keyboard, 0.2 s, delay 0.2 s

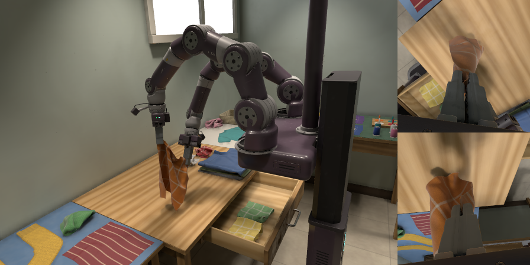R -90 507 1090, -22 87 -44, 90 1 -43, 2. L -185 367 1011, -4 100 -4, -19 3 98, 7. Base. Camera 1485, -2 32 95, 100 7 0

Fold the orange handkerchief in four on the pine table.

R> d3 r10 w12 i4 e1 l2 x2 L> a1 f5 s2 k1 q6 j2 x3
